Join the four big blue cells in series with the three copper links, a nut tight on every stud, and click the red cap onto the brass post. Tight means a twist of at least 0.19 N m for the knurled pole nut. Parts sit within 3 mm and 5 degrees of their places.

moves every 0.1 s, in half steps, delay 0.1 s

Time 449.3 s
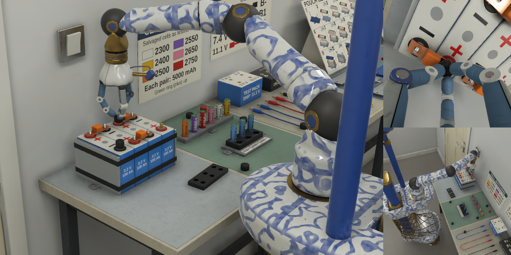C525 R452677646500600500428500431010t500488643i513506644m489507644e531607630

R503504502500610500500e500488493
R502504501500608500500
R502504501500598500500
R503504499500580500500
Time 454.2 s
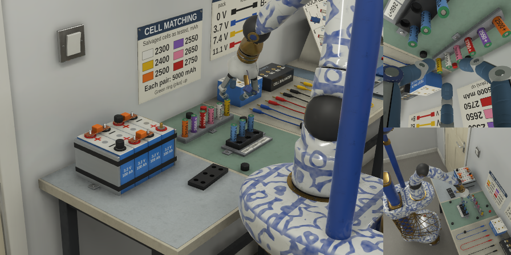C525 R536675683484589543410469530039t500473647i524514647m476514646e588568609

R610504551483482475500
R611506552476480478500
R610512551472480480500
R610518551469482485500
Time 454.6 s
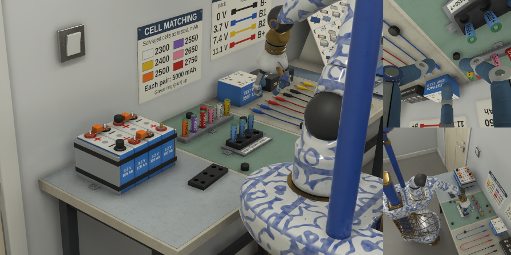C525 R563676695496596528402491517039t500473647i524514647m476514646e607580619

R605532548470484491500e544580554
R597544545474484493500e535584556
R576558537479486496500
R554568527485490498500
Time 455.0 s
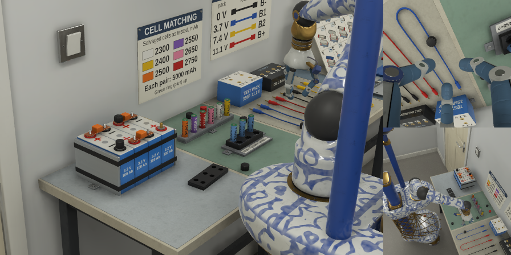C525 R585684704500600506400499505039t500473647i524514647m476514646e615598630

R531568515492494497500
R513558506
R502544501
R499532502500500500500
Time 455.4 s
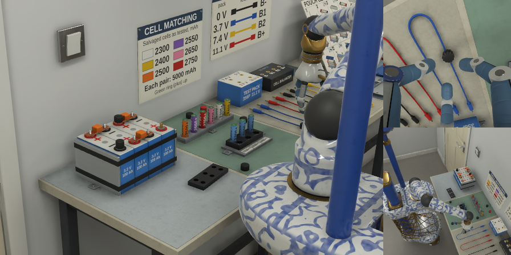C525 R591698707500600500400500501039t500473647i524514647m476514646e615606635

R499518502
hold
hold
hold
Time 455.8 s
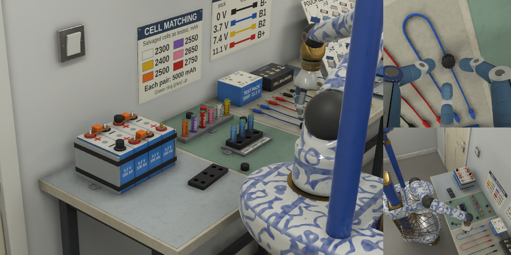C525 R591701707500600500400500501039t500473647i524514647m476514646e615608636

R498520499t500502500i498499500m502499500
R496538500t500503499i496497498m503498499
R497542501t500507498i491495496m508495497e504526509
R497534501t500501500i499500500m501500500
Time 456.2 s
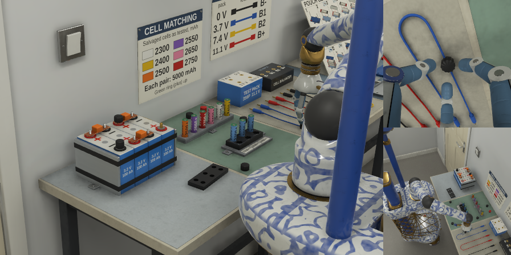C525 R590706707500600500400500501034t500475646i521512646m478512646e615611637

R497520501t500498501
Rt500497501i504502502m497502502
hold
Rt500503500i498499500m501499500
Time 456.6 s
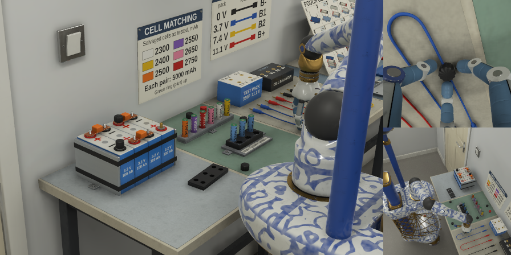C525 R590710707500600500400500501033t500475646i521512646m479512646e615613638

Rt500508500i493496500m507496500
Rt500512500i490494500m510494500
Rt500502499i497498499m503498499
Rt500506497i492495496m508495496
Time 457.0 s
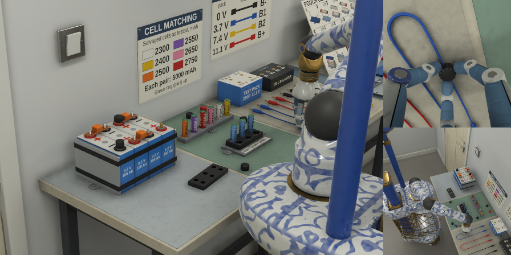C525 R590710707500600500400500501021t500483647i516509647m484509647e615613638

Rt500510495i486492492m514492492
Rt500513494i484491491m516491491
hold
Rt500511495i486491492
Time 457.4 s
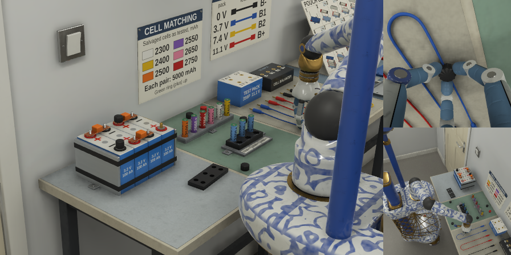C525 R590710707500600500400500501018t500483646i515509646m485508646e615613638

Rm515492492
hold
R500496500
R498476499
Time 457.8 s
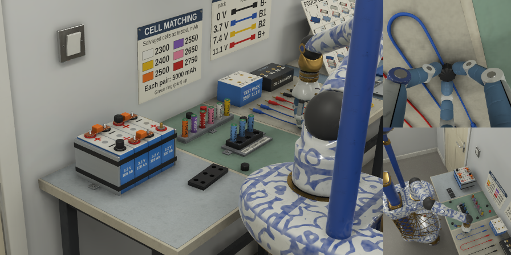C525 R590710707500600500400500501018t500483646i515509646m485508646e615612638

R495452497
R476434489506496499500
R451424480513490499500
R425430469520486499500e489428462
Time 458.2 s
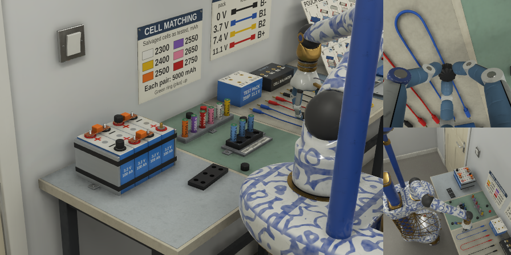C525 R585697705501600505400501498018t500483646i515509646m485508646e614602633

R406442461524484499500
R394458458527480503500
R390468456528478504500
R390474456530476505500
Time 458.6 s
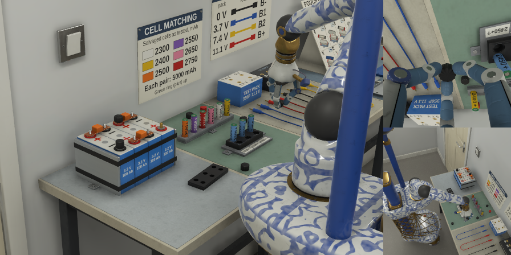C525 R563687697498597525401502484018t500483646i515509646m485508646e607586625

R389476455527474506500e453450470
R389478455522474507500e455462478
R389480455517474506500e453470484
R389480455511472505500
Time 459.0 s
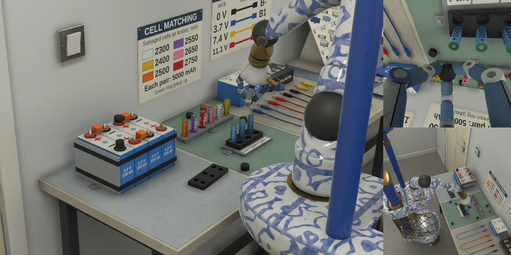C525 R539682687488591541406503466018t500483646i515509646m485508646e596577619

R389480458505472503500
R391478459499472502500
R391478459496472500500
R390478460489474495500e466528538
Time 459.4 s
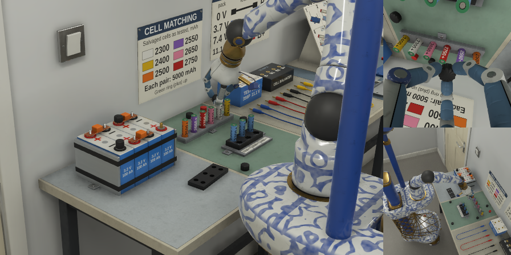C525 R514677678479590538415503447018t500483646i515509646m485508646e587576621

R387478461483474489500e456542550
R386478463478476486500e437550554
R387480461476478482500e416554550
R388482459475480479500e395558542
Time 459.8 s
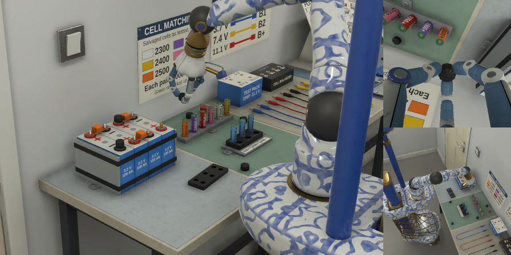C525 R490673669484597520426502433018t500483646i515508646m485508646e573587632

R392484462475480479500
R399490464479484482500
R411494469485488483500
R426502474490492489500
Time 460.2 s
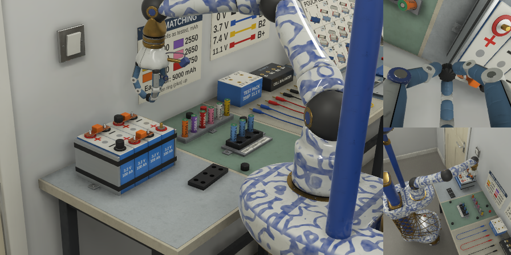C525 R471670661496600504435500424018t500483646i515508646m485508646e554596636

R443510478494496494500
R467518488
R484522495
R497514501
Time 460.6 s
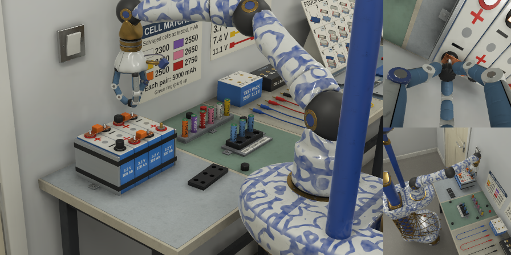C525 R460673657500600500437500422018t500483646i515508646m485508646e538605633

hold
R500500500
hold
hold
R501502498
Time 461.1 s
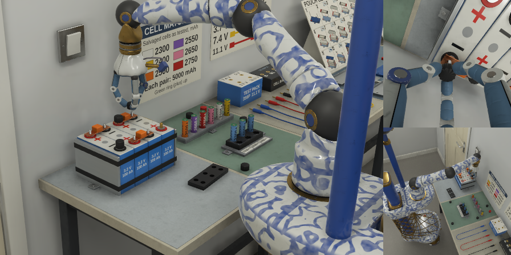C525 R460674657500600500437500422018t500483646i515508646m485508646e537605633

R502504497
R500506496
R502506494
R502508497
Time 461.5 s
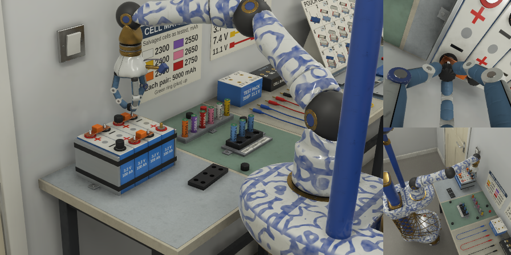C525 R460676657500600500437500422018t500483646i515508646m485508646e538605633

R500508500
R500510500
R500510500
R500512500
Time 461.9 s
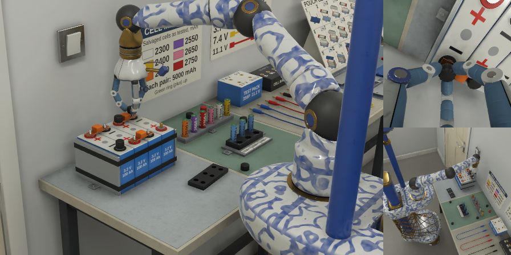C525 R460678656500600500437500423018t500483646i515508646m485508646e538606634

R500510500
R500506500
Re500508504
hold
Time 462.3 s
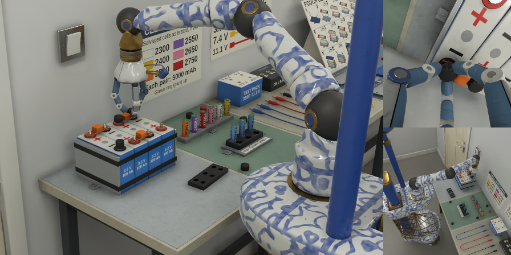C525 R460679656500600500437500423018t500483646i515508646m485508646e538606634

hold
R500500500
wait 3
Rt500510495i488492493m512494493
Rt500504499i495497498m505497498
Rt500499500i501500500m499500500
Rt500499500i501500500
Rt500498500i501501500m499501500
Ri501501500m499501500
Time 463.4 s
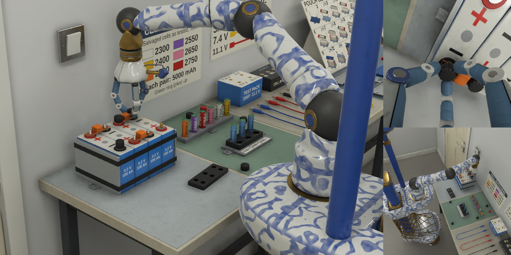C525 R460679656500600500437500422023t500481646i517509646m483509646e538607634

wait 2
R500498500
R500484500t500499500m499501500
R500468500t500501500i499500500m501500500
R500472500t500506500i494497500m506497500
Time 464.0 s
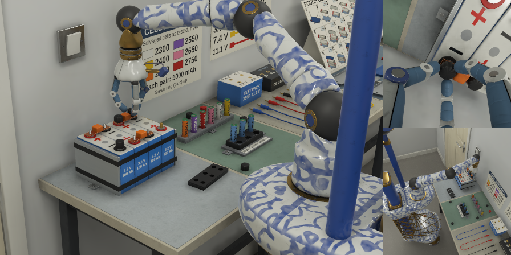C525 R460676656500600500437500422024t500480646i518510646m482510646e538605634

R500484500500496500500t500504500i498499500m502499500
R500494500500468500500t500504498i494497497m506497497
R500498500501432498500t500502500i498499500m502499500
R500500500501410498500t500503501i497499501m502499501
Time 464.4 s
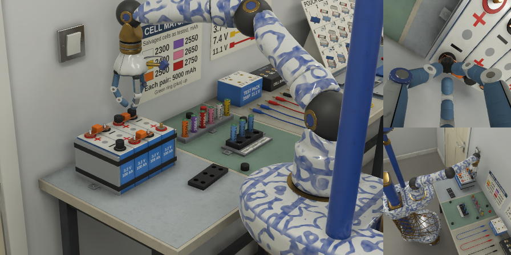C525 R460674656500600501458501409013t500485645i512507645m488507645e538605634

R501500498498406499500m501499502e502518511
R501500498500406500500t500503501i497498501m503498501
R500500500500406500500t500504498i495496497m506497497
R500500500500406500500t500502500i499499500m502499500
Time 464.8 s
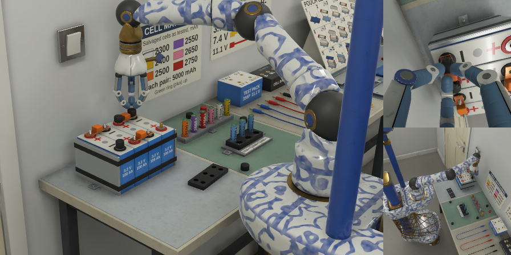C525 R460674656500600500527500404006t500489647i510506646m490506646e539608635

R500500500500406500500i499500500e504516509
R500500500500406500500t500499501i501501501
R500500500501408498500
R500498500500438500500
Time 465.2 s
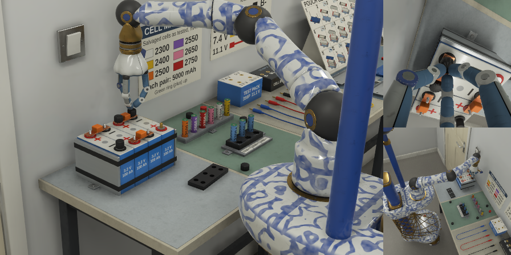C525 R460674656500600500583500444006t500489647i509506646m490506647e539611637

R500500500500474500500
R502500501
hold
hold
R501508498
